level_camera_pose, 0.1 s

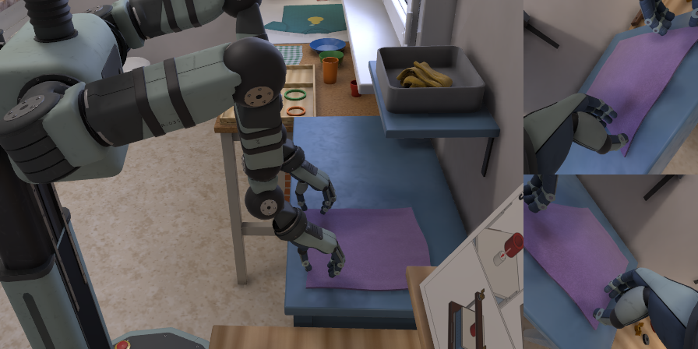R 74 720 734, 1 100 0, 100 -1 -2, 30, tips 12 18 104, 18 61 105, 3 61 106, -11 61 102. L 79 725 925, -1 100 0, -98 -1 22, 30, tips 13 -18 104, 18 -61 105, 3 -61 105, -10 -61 102. Base. Camera 1537, -3 56 83, 100 6 0
R519680434501600500600499498030t500500500i500500500m500500500r500500500 L520681481499600500402499522030t500500500i500500500m500500500r500500500 B500500500

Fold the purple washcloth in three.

R519683434501600500600499498030r500499500 L520684481499600501403499523030
